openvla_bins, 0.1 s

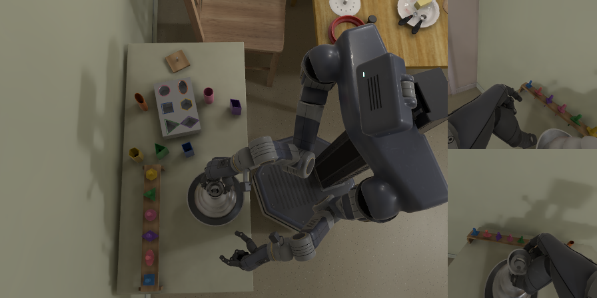R -27 124 1207, -10 63 77, -98 -21 4, 27, tips 17 18 124, 16 74 125, 6 45 62, -10 43 56, -22 41 51. L 22 316 1255, -69 -29 66, 55 -81 22, 51, tips 15 -2 125, 15 -92 125, 6 -43 74, -10 -40 66, -21 -39 60. Base. Camera 1499, 1 -25 -97

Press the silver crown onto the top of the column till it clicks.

128 128 128 128 128 128 31 128 128 128 128 128 128 128 128 128 128 128 128 128 128 128 128 128 128 128 128 128 136 128 128 128 128 128 128 128 128 128 128 128 128 128 128 128 128 128 128
